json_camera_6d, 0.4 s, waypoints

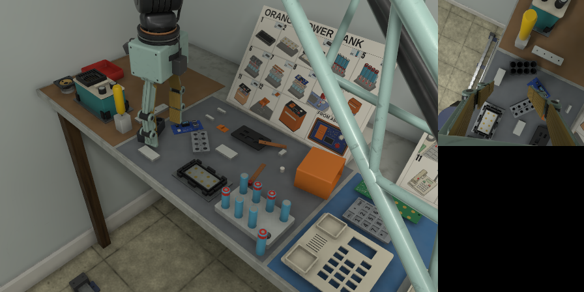R -141 -50 959, -5 77 64, 45 -56 70, 100. Camera 643, 1 -77 -64
{"arm": {"position": [-0.141, -0.050, 0.959], "rotation": [-0.894, -0.321, 0.314, 0.446, -0.556, 0.701], "gripper": 0.100}}

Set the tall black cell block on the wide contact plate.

{"arm": {"position": [-0.186, -0.084, 1.004], "rotation": [-0.951, -0.209, 0.228, 0.309, -0.600, 0.738], "gripper": 0.100}}
